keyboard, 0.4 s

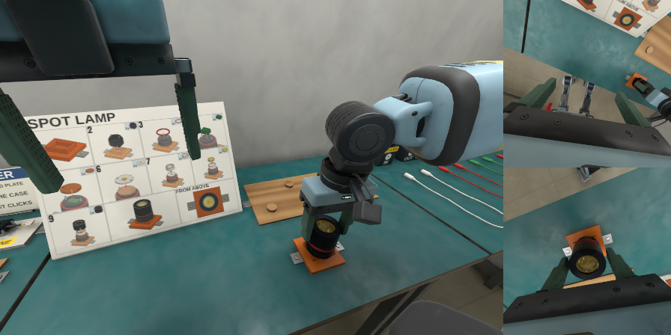R 146 302 248, 0 100 0, -98 0 -19, 68. L -118 88 156, 0 100 0, 88 0 47, 110. Base. Camera 377, 0 53 85, 100 0 0

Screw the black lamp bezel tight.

R> q47
